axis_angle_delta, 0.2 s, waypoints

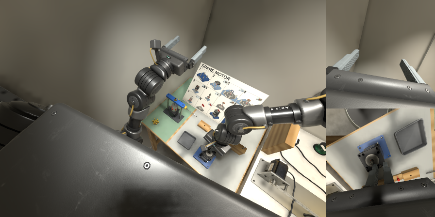R 373 -119 117, 0 0 -100, 44 90 1, 14. L 544 138 522, 93 -30 20, -32 -95 7, 110. Base. Camera 112 31 772, 48 24 -85, 44 -90 0

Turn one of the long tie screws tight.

right position: 0.0 0.0 0.0; rotation: 0.00 0.00 1.00 20.0
left position: 0.0 0.0 0.0
base: 0.0 0.0 0.1
